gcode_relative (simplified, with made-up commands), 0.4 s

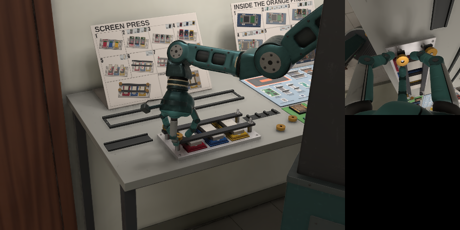R 71 487 923, 18 5 -98, 95 23 19, 40, tips 0 -29 152, 24 14 153, -24 14 153. Base. Camera -969 -28 1596, 79 41 -46, 46 -89 1

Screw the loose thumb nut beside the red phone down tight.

G91 G1 X0.0 Y0.0 Z0.4 A-0.1 B0.2 C44.0 S41.1
